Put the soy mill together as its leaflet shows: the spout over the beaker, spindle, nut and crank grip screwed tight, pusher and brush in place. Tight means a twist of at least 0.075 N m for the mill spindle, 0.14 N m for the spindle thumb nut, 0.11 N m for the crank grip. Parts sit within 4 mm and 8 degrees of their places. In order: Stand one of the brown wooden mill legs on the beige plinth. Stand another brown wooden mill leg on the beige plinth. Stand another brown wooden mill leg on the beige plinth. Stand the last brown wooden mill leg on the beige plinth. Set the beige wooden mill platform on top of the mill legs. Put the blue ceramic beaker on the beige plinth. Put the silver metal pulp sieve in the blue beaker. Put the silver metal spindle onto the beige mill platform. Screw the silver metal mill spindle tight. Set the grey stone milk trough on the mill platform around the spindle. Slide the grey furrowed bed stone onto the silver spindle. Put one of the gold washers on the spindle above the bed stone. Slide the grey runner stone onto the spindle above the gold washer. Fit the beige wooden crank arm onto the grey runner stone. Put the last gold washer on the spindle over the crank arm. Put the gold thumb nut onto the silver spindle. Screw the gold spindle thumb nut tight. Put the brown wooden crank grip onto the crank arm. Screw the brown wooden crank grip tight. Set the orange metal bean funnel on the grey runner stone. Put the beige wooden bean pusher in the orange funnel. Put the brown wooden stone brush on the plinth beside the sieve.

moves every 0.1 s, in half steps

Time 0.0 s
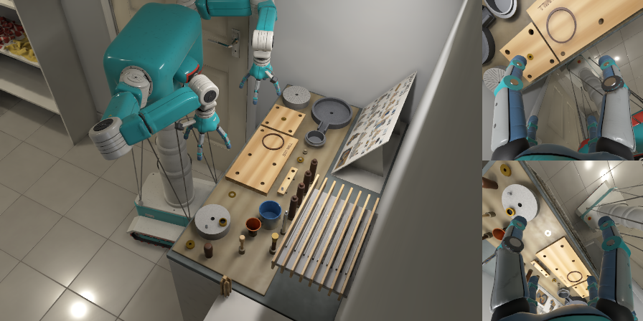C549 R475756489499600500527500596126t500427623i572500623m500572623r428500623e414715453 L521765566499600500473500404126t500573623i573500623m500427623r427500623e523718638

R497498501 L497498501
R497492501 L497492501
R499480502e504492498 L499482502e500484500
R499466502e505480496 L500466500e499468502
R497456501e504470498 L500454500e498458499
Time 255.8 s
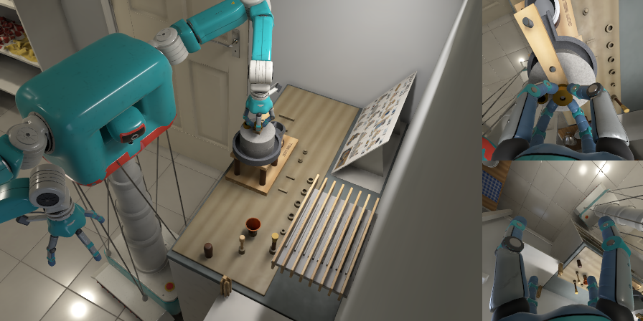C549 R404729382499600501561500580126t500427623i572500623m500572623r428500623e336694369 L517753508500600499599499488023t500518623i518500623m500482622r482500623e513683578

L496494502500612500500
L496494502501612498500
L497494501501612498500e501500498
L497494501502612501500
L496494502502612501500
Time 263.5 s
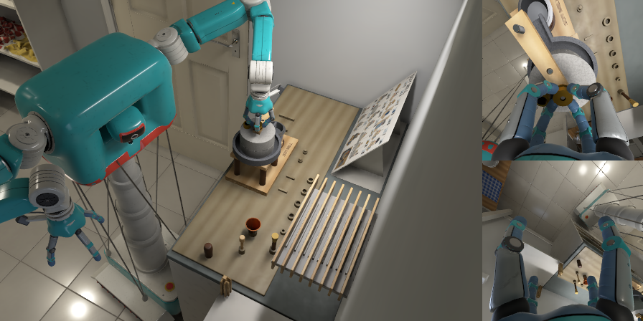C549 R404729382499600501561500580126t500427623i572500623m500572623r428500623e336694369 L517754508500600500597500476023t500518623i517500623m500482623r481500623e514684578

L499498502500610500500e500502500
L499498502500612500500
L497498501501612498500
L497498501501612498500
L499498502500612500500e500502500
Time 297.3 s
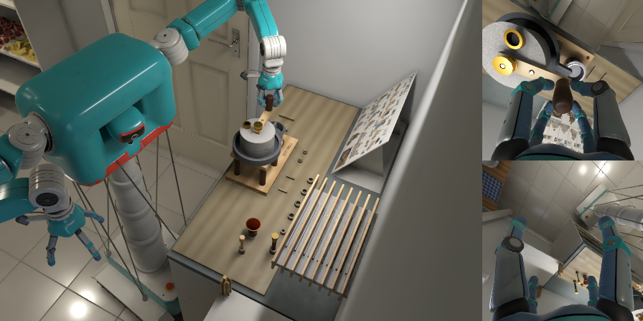C549 R404729382499600501561500580126t500427623i572500623m500572623r428500623e336694369 L527747531501600501422500562037t500525623i526500623m500475623r475500623e503685598

L500498500498388499500
L499498502498388499500
L499496502500390500500
L499496502499390502500e498494499
L499498502498388499500
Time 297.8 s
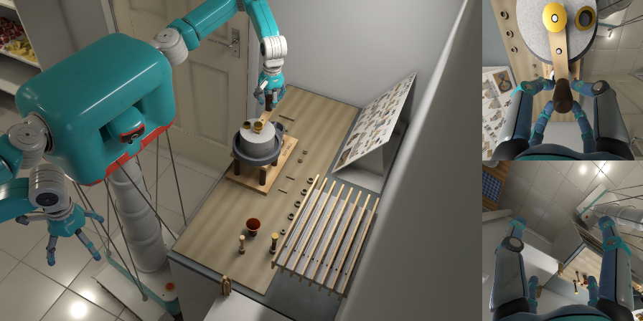C549 R404729382499600501561500580126t500427623i572500623m500572623r428500623e336694369 L527747531500600501407500462037t500526623i526500623m500475623r475500623e503685598

L500498500498388499500
L499498502500390500500
L499498502500390500500
L499498502498388499500
L499498502498388499500
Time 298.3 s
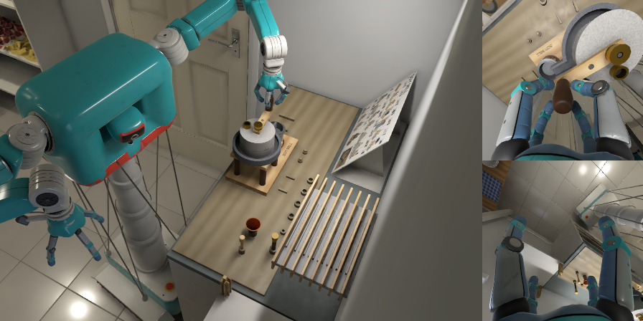C549 R404729382499600501561500580126t500427623i572500623m500572623r428500623e336694369 L527747531500600500488500401037t500526623i526500623m500475623r475500623e503685598

L499498502500388500500e498492499
L499496502500390500500
L498496499498390499500
L497498501498388499500
L499498502500388500500
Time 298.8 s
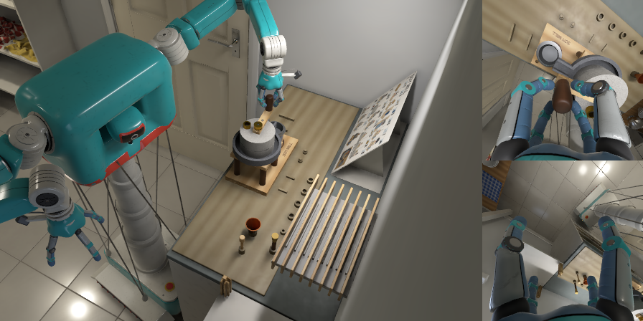C549 R404729382499600501561500580126t500427623i572500623m500572623r428500623e336694369 L527747531501600499581499441037t500526623i526500623m500475623r475500623e502684598

L499498502500388500500
L500498500500390500500
L499498502498390499500
L497498501498388499500
L497496501499388502500e499492497
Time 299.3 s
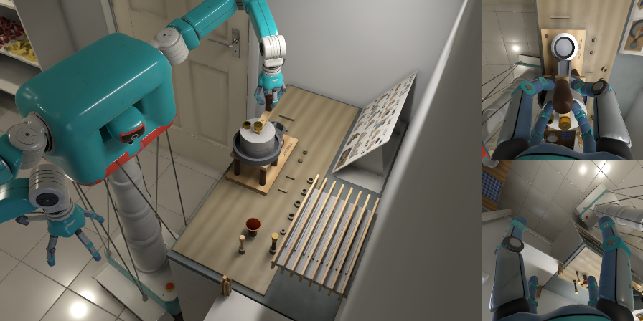C549 R404729382499600501561500580126t500427623i572500623m500572623r428500623e336694369 L527747531502600500591499542037t500526623i526500623m500475623r475500623e502685598

L500496500499388502500t500496500i495500500m500503501r504500500
L500498500498388499500t500495500m500504501r505500500
L499500502500398500500t500495500i495500500m500504500r505500500
L499498502500436500500t500495500i494500500m500506500r505500500
Lt500495500i494500500m500506500r505500500
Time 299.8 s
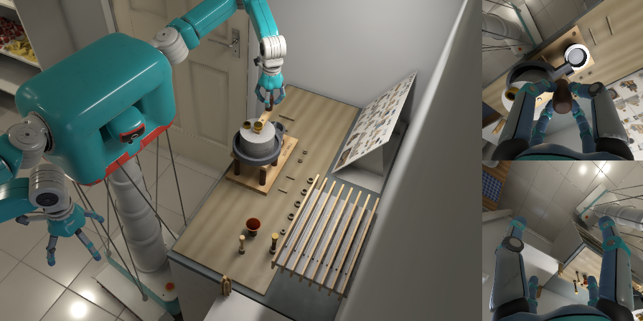C549 R404729382499600501561500580126t500427623i572500623m500572623r428500623e336694369 L527747531501600500523499597028t500520623i521500623m500479623r480500623e503684598

Lt500495500i494500500r505500500
L498498499500500500500t500496498i494500497m500506497r506500497
Lt500490495i485500492m500515492r515500492
Lt500484491i477500486m500523486r523500486
L499498502t500483491i476500486m500524486r524500486
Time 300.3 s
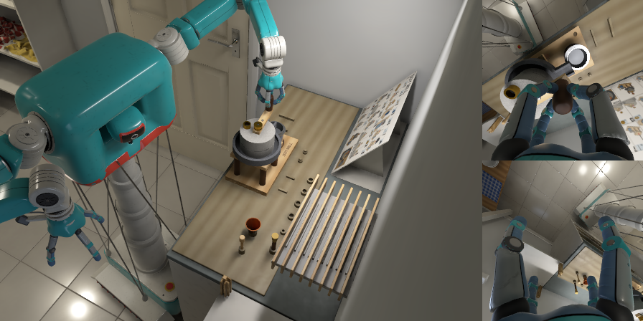C549 R404729382499600501561500580126t500427623i572500623m500572623r428500623e336694369 L527747530501600500521499598023t500518623i518500623m500482623r482500623e503684598

Lt500484491
L499498502500508500500
L499498502500548500500
L499496502500588500500
L499498502500606500500
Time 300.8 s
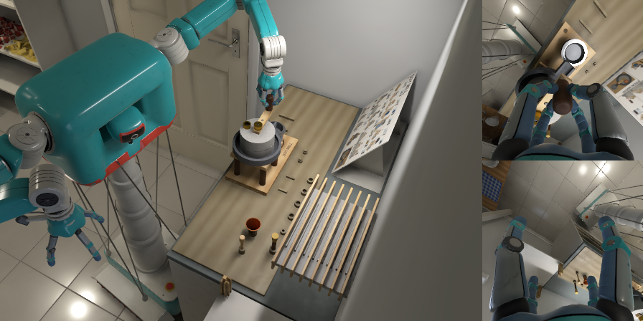C549 R404729382499600501561500580126t500427623i572500623m500572623r428500623e336694369 L527747531501600500562499579023t500517623i518500623m500482623r482500623e503684598

L499498502500612500500
L499498502500612500500e498496499
L497496501500610500500
L497496501501612498500
L499498502501612498500
